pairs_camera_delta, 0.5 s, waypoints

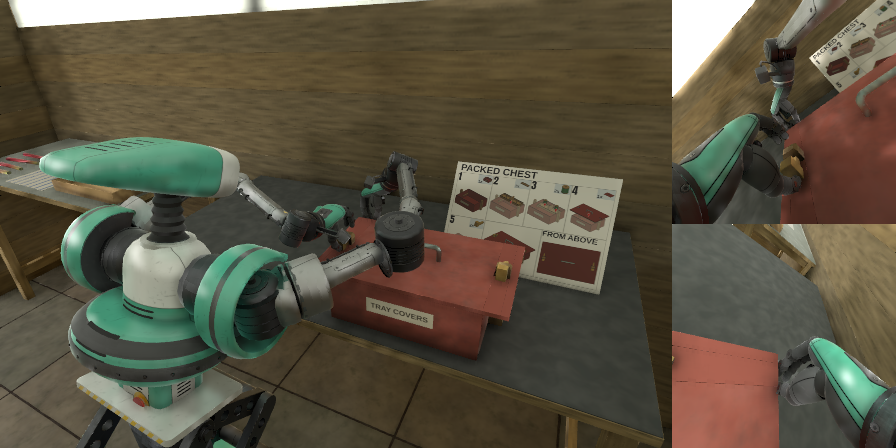R 109 -13 1227, 6 88 46, -62 -33 71, 4, tips 14 37 125, 24 56 125, 6 56 125, -10 40 66, -21 39 60. L 20 28 1063, 28 53 80, -37 83 -41, 59, tips 15 -9 124, 23 -83 126, 7 -83 125, -10 -40 66, -21 -39 60. Base. Camera 1499, -6 -88 -47

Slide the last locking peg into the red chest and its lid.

R: position x=-1 y=+4 z=+0 rotation rx=-0.2 ry=+0.0 rz=+0.2 grip=+6 thumb thumb_x=+10 thumb_y=-5 thumb_z=+1 index index_x=-1 index_y=+0 index_z=+0 middle middle_x=+0 middle_y=+0 middle_z=+0 ring ring_x=+0 ring_y=+0 ring_z=+1 little little_x=+1 little_y=+0 little_z=+0 | L: position x=+18 y=-17 z=+31 rotation rx=+0.4 ry=-0.1 rz=-0.4 grip=-18 thumb thumb_x=+2 thumb_y=-18 thumb_z=-2 index index_x=+0 index_y=+0 index_z=+0 middle middle_x=+0 middle_y=+0 middle_z=+0 ring ring_x=+0 ring_y=+0 ring_z=+0 little little_x=+0 little_y=+0 little_z=-1 | base forward=+0 left=+0 turn_left=+0.0
